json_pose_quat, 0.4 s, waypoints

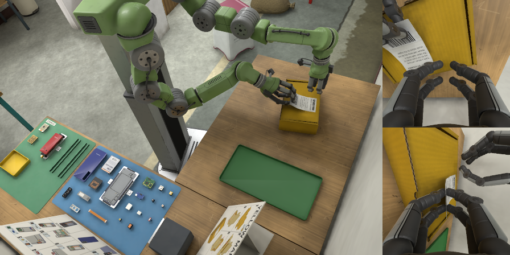R 575 -2 103, 84 0 -54, 54 0 84, 0, tips 18 -6 146, 18 6 147, -18 6 146, -18 -6 146. L 672 63 112, 7 -3 -100, 30 95 -1, 12, tips 18 14 146, 18 -14 146, -18 -14 147, -18 14 147. Base. Camera 571 -881 1128, -30 51 -80, 94 29 -17
{"right": {"position": [0.575, -0.002, 0.103], "rotation": [0.339, 0.622, 0.620, 0.339], "gripper": 0.000, "thumb": [0.018, -0.006, 0.146], "index": [0.018, 0.006, 0.147], "middle": [-0.018, 0.006, 0.146], "ring": [-0.018, -0.006, 0.146]}, "left": {"position": [0.672, 0.063, 0.112], "rotation": [0.038, 0.151, 0.988, -0.009], "gripper": 0.012, "thumb": [0.018, 0.014, 0.146], "index": [0.018, -0.014, 0.146], "middle": [-0.018, -0.014, 0.147], "ring": [-0.018, 0.014, 0.147]}, "base": [0.000, 0.000, 0.000]}

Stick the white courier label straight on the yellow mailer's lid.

{"right": {"position": [0.575, -0.003, 0.102], "thumb": [0.018, 0.003, 0.141], "index": [0.018, -0.010, 0.139], "middle": [-0.018, -0.004, 0.141], "ring": [-0.018, 0.002, 0.142]}, "left": {"position": [0.673, -0.006, 0.096], "rotation": [0.041, 0.151, 0.988, -0.006]}}
